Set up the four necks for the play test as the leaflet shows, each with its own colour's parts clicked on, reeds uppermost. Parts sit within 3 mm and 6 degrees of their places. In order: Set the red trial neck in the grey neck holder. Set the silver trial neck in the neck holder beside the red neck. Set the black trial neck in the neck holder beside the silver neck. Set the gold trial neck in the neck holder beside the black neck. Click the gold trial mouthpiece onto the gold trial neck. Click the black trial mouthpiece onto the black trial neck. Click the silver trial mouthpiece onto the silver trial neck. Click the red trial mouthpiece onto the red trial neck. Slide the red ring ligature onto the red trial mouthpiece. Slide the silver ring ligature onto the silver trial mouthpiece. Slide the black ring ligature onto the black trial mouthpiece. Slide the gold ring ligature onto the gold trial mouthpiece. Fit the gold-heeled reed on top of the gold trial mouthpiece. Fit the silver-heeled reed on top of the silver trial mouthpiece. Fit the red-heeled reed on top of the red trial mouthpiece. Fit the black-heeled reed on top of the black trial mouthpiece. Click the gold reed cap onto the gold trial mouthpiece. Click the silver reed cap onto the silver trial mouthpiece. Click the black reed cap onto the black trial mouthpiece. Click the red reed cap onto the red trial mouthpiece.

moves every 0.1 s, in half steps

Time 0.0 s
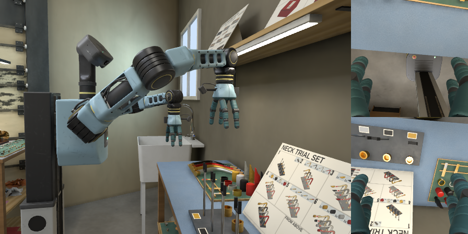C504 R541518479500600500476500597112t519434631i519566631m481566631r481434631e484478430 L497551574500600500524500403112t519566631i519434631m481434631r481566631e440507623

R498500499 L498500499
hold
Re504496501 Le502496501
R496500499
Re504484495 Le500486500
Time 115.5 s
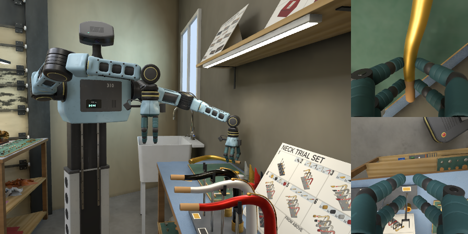C504 R478533478500600500493500600009t519487631i519512631m481513631r481487631e401471475 L578583616498600500564502577011t518514629i519487629m481488629r481513629e510500637

L459422495
L462404500
L466386502500500500500
L473380500
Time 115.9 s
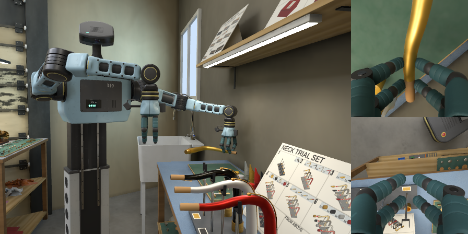C504 R478533479500600500493500600009t519487631i519512631m481513631r481487631e401471475 L573568615497600499565503576011t518514629i519487629m481488629r481513629e503504645

L484388499
L490418499
L494452498
L496480499e508488496
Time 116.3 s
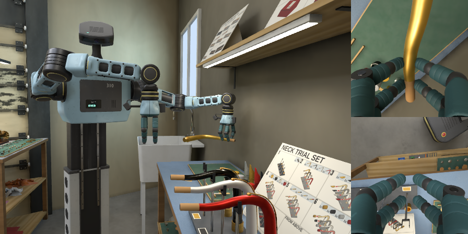C504 R478533478500600500493500600009t519487631i519512631m481513631r481487631e401471475 L571552615498600499565502576011t518513629i519487629m481488629r481513629e502505646

Le508488496
hold
hold
B501497502
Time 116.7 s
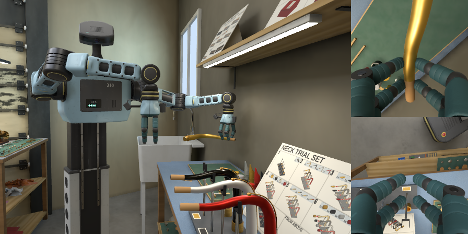C504 R478533479500600500493500600009t519487631i519512631m481513631r481487631e401471475 L571552615497600499565502576011t518513629i519487629m481488629r481513629e502504646

B503489508
B506476516
B509464524
B512454531
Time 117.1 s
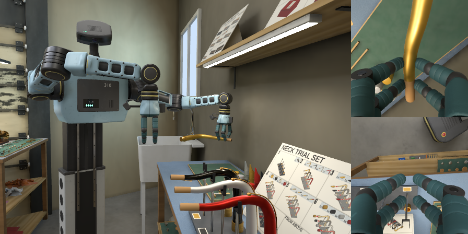C504 R478533477500600500490500600009t519487631i519512631m481513631r481487631e399471468 L566553616497600499562503578011t518514629i519487629m481488629r481513629e493504643

B514446537
B516440540
Lt501479489i500534478m500531480 B517437542
B518437543
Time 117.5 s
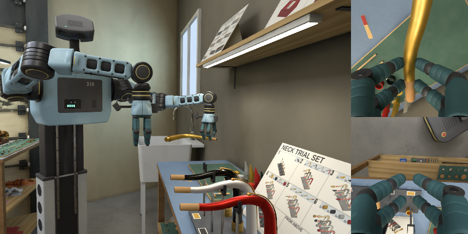C504 R471533464500600500478500597009t519487631i519512631m481513631r481487631e396471449 L542552614497600499552502585011t518514629i519487629m481488629r481513629e470503634

L499500502 B517440541
B515445537
B512453532
B510463526
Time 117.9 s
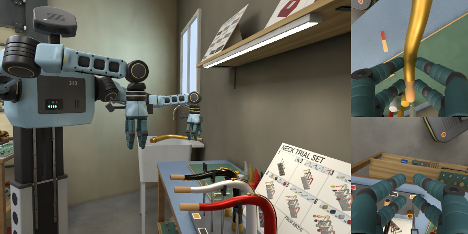C504 R469533454500600500468500595009t519487631i519512631m481513631r481487631e396471431 L524552610497600499543502590011t519514629i519486629m481488629r481513629e448503622

B507474518
B503486509
hold
L498500506499500502500
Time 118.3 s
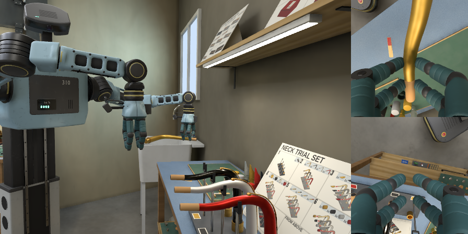C504 R468533450500600500464500593009t519487631i519512631m481513631r481487631e396471425 L516552608498600499539502592011t519514629i519486629m481488629r481513629e442504618

hold
hold
hold
hold
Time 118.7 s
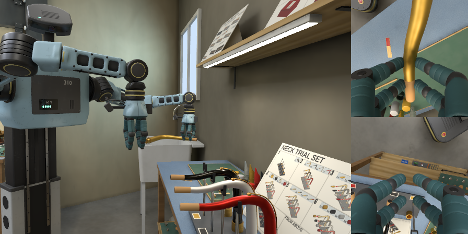C504 R469533451500600500464500593009t519487631i519512631m481513631r481487631e396471425 L517552609497600498539503592011t519514629i519486629m481488629r481513629e442503618

hold
hold
L498498499501500498500
L500498479508504482500
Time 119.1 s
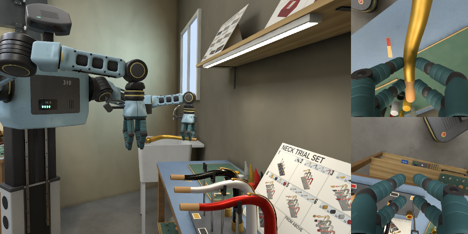C504 R469533451500600500464500593009t519487631i519512631m481513631r481487631e396471425 L517552609497600498539502592011t519514629i519487629m481488629r481513629e442504618

L505498453517508461500
L514492425522516438500e441554508
L522484404524524426500e438560503
L532476388520532418500e448550500
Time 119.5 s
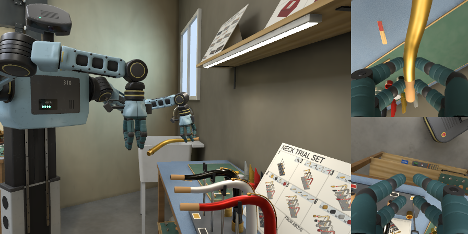C504 R468533451500600500464500593009t519487631i519512631m481513631r481487631e396471425 L520551599528596509543479588011t519514629i519486629m481488629r481513629e433511619

L540470376518538419500
L540466368512544424500
L538462361510548430500
L531460359506552437500
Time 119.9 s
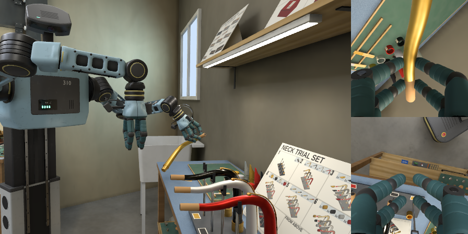C504 R469533451500600500464500593009t519487631i519512631m481513631r481487631e396471425 L528546577569572506546450573011t519513629i519486629m481488629r481513629e428516619

L523458358504552441500i500535477r500468481
L514460358503554446500
L507460355502556448500
L502462356501558452500
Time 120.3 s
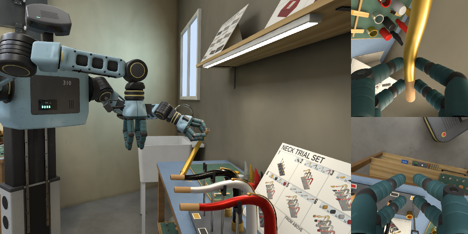C504 R469533451500600500464500593009t519487631i519512631m481513631r481487631e396471425 L533539552587545482547433557011t519513629i519486629m481488629r481513629e431517617

L496464356500560454500
L489468358500562456500
L480472359501564458500
L470474358500566460500
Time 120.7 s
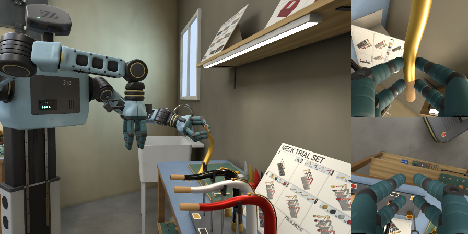C504 R469533451500600500464500593009t519487631i519512631m481513631r481487631e396471425 L532532527585522451544420541011t519513629i519486629m481488629r481513629e438519614

L463478360502568461500
L458484363502570463500
L453490365503574463500
L447500370503580463500
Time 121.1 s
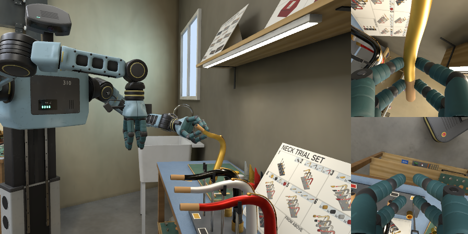C504 R469533451500600500464500593009t519487631i519512631m481513631r481487631e396471425 L526529505565507425540412526011t519513629i519486629m481488629r481514629e446522607

L446510375506582462500
L450526394507576466500
L458542415507562473500
L471556447506542483500
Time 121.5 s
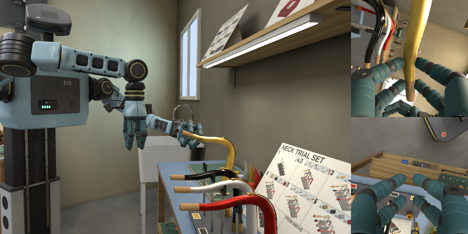C504 R469533451500600500464500593009t519487631i519512631m481513631r481487631e396471425 L516532482522499402527404507011t519513629i519486629m481488629r481514629e457524596

L483562474505522491500
L492546491
hold
L496504501501500498500
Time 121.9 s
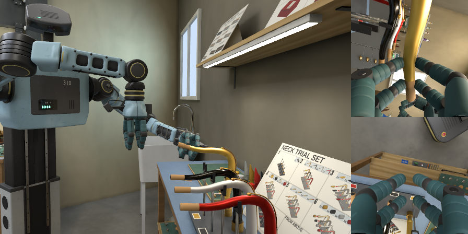C504 R469533451500600500464500593009t519487631i519512631m481513631r481487631e396471425 L514541478512500401524403503011t519513629i519486629m481488629r481514629e458528590

hold
L498498499501500498500
L498498499
L498500499
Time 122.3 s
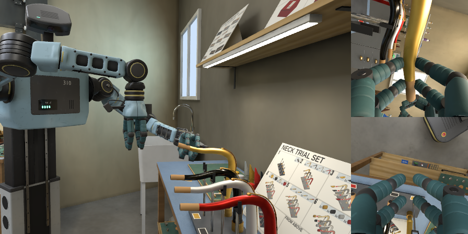C504 R469533451500600500464500593009t519487631i519512631m481513631r481487631e396471425 L514541478512500401524403503011t519513629i519486629m481488629r481514629e458528590

L498506499504502495500
L498514499505504491500
L501516498505504491500
L503516499t499479490i501535476
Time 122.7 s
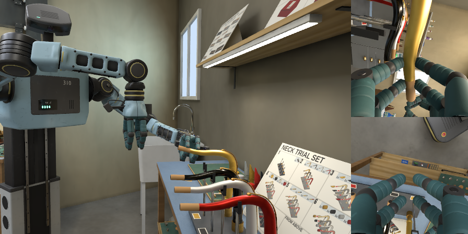C504 R469533451500600500464500593009t519487631i519512631m481513631r481487631e396471425 L514544478510502401520402500011t519513629i519486629m481488629r481514629e458528589

L504512499503500497500
L502512501501500496500
L494514500502500492500
L484520499502500488500
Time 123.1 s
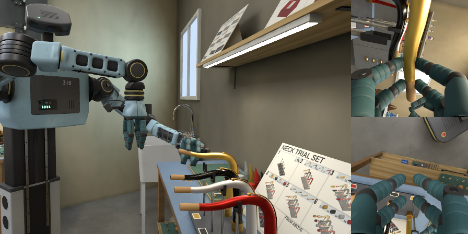C504 R469533451500600500464500593009t519487631i519512631m481513631r481487631e396471425 L514546478510502401518402499011t518513629i519486629m481489629r481514629e458529588

L475524498503500484500
L472528497503500484500
L473528498503500484500
L475530498501500484500
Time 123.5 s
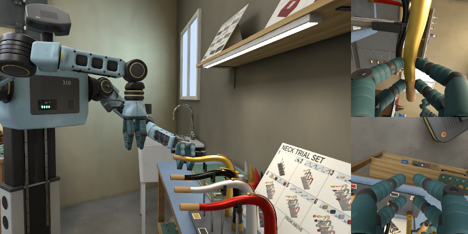C504 R468533451500600500464500593009t519487631i519512631m481513631r481487631e396471425 L510551477510503401510400498011t518513629i519487629m481489629r481514629e455531588

L477532499501500484500
L477532499502500486500
L478530497502500486500
L480524498502500488500
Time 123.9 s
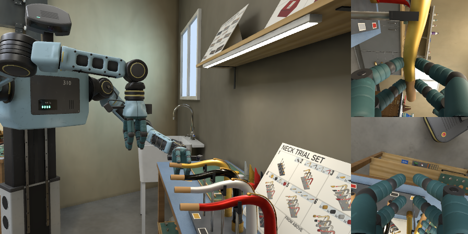C504 R469533451500600500464500593009t519487631i519512631m481513631r481487631e396471425 L507556477510503401502400497011t518513629i519486629m481489629r481514629e452535588

L485516500
hold
L496502501
Lm500530482r500467480
hold
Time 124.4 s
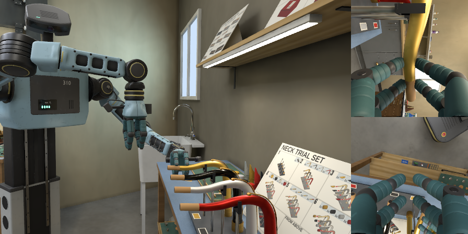C504 R469533451500600500464500593009t519487631i519512631m481513631r481487631e396471425 L505558477510503401499400497011t518514629i519487629m481489629r481514629e451536587

Lt500484493i500528483m500523487r500474486
Lt500494498i500510496m500508496r500491496
L498500499t500501500i500499500m500499500r500501500
Lt500503500i500497500m500497500r500503500
L498500499t500504500i500496500m500496500r500504500
hold
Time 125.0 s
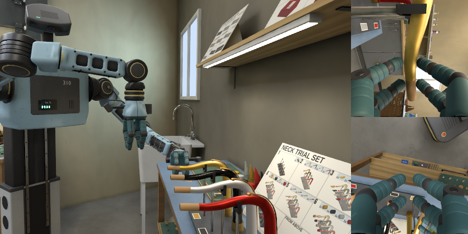C504 R469533451500600500464500593009t519487631i519512631m481513631r481487631e396471425 L506558477510503401499400497018t518518630i519483630m481485629r481518630e451536587

Li500497500
hold
R494498494501502498500t500495500i500506500m500505500r500495500 L497498503m500497500r500501500
R490496465498512493500t500486500i500515500m500514500r500486500 L494498525t500502501i500497501m500495501r500502501
R487494431498524487500t500486500i500514500r500486500 L493496554t500503501i500497501m500495501r500503501
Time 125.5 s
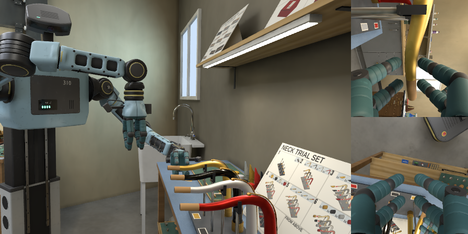C504 R468533449501600500465501594018t519483631i519517631m481517631r481483631e395471424 L506558478510503401499400497022t518519630i519481630m481482629r481520630e451536588

R480492393496536480500 L496488585t501503501i500497501m500495501r500503501
R478490367495544475500 L502478606t501503501m500497501
R476490354494548473500m500502500 L515462623i500498501
R474490351495550471500 L529450631
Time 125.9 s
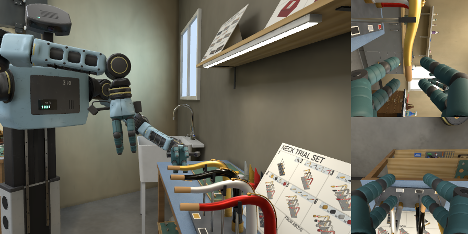C504 R466531429514599496489506599038t519473631i519527631m481526631r481473631e384469412 L506555495511503401499400497028t519523631i519478631m481478631r481522631e447530600

R474490351493550470500 L541440635
R476490352493550470500 L544436636m500499500r500501500e497428554
R476490352492550472500 L544434636e498430546
R476490352492550472500 L545434634e499438535
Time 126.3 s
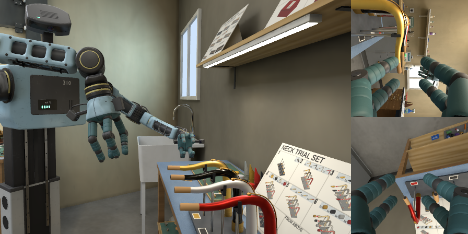C504 R463530403529595486520509598038t519473631i519527631m481527631r481473631e371469404 L514545518510504401499400496030t519523631i519477631m481477631r481523631e445518610

R476490352493550470500 L543438627e498450525
R476490352493552470500 L539444613e501462515
R477490350493552470500 L524460577
R478490354492550472500 L511478539
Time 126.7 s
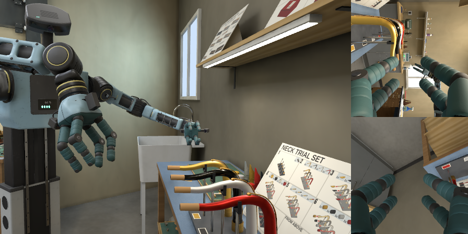C504 R459528377538588472550506586038t519473631i519527631m481527631r481473631e362471400 L521536538510503401499400497030t519523631i519477631m481477631r481523631e445510614

R480492367493544475500
R482494387495538477500
R487496429496526486500
R492496466
